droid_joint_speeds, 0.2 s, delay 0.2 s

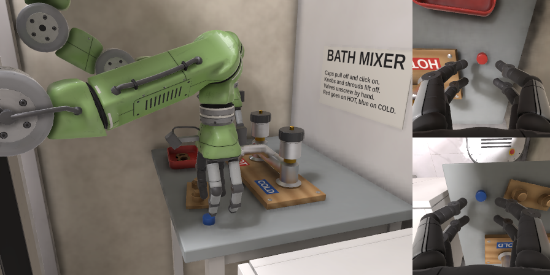R joints -17 -50 68 86 132 131 60, 332 -119 47, 0 0 -100, 0 100 0, 46, tips 19 -31 146, 18 31 146, -18 31 147, -18 -31 147. L joints 6 -20 64 59 47 -130 -49, 470 240 46, 0 0 -100, 0 100 0, 47, tips 19 32 146, 18 -31 147, -18 -32 147, -18 31 147. Torso joints 731. Base. Camera 178 -641 341, 24 92 -30, 97 -25 -2

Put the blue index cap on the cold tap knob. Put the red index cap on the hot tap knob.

[0.00, 0.11, -0.17, -0.03, 0.10, -0.15, 0.09, 0.69, 0.000, 0.015, 0.000, 0.000, -0.021, -0.004, 0.000, -0.027, -0.003, 0.000, 0.026, -0.005, 0.01, 0.06, -0.15, -0.01, -0.10, 0.15, -0.11, 0.68, 0.000, -0.015, 0.000, 0.000, 0.024, -0.005, 0.000, 0.029, -0.005, 0.000, -0.024, -0.005, 0.000, 0.000, 0.000, 0.00]
